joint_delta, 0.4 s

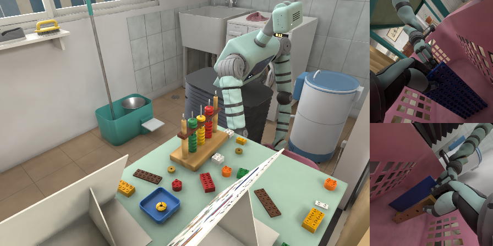R joints 49 23 -79 29 -30 54 8, 381 -119 204, 8 31 -95, -13 94 30, 7, tips 14 27 105, 19 47 105, 6 47 105. L joints 50 7 -84 31 9 27 9, 375 -46 209, 7 -31 -95, -28 91 -32, 2, tips 13 -31 104, 19 -45 105, 5 -46 105. Torso joints 19. Base. Camera 803 -1154 1320, -60 58 -55, 71 70 -3

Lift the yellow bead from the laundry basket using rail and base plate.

R501488500471499526485493t502516495i498490496m499493496 L502490496479496520499498t501485494i498510496m499507497
